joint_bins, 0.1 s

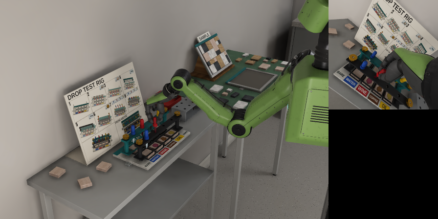R joints 34 7 96 -93 9, 625 -216 137, 0 0 -100, 98 -19 0, 7, tips 15 35 124, 24 58 126, 6 57 126, -10 42 57. Torso joints 769. Base. Camera 215 1194 972, 23 -85 -47, -97 -25 0

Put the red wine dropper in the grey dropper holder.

132 132 130 122 132 0 128 129 128 128 128 128 128 127 128 128 129 127 128 128 128 128
